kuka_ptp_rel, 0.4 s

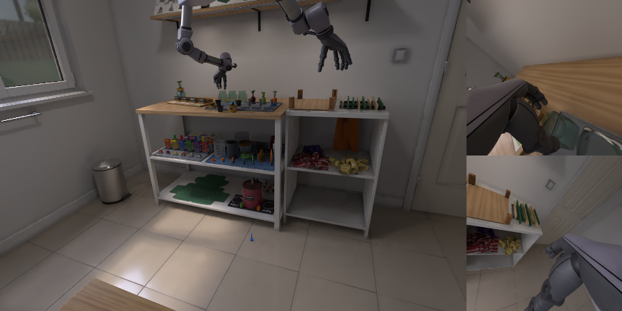R joints -42 67 107 27 -23 42, 354 -517 1130, 0 0 -100, 100 0 0, 96, tips 15 -12 123, 26 105 124, 5 106 125, -16 106 122, -40 102 103. L joints -18 6 89 -31 -78 105, 267 420 985, 0 0 -100, 9 -100 0, 63, tips 15 -7 124, 24 -85 125, 5 -85 125, -11 -40 67, -27 -37 60. Torso joints 783. Base. Camera -526 -1335 1206, 40 83 -37, 89 -46 -6

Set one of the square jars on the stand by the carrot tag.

R: PTP_REL {A1 0.03, A2 -0.09, A3 0.02, A4 0.03, A5 -0.05, A6 -0.10}
L: PTP_REL {A1 1.43, A2 -0.26, A3 -5.86, A4 -0.87, A5 3.84, A6 2.30}
L: GRIP(48.1)
L: SET_thumb({thumb_x 0.1, thumb_y -3.7, thumb_z 0.0})
L: SET_index({index_x -0.5, index_y 5.8, index_z 0.0})
L: SET_middle({middle_x 0.0, middle_y 5.8, middle_z 0.1})
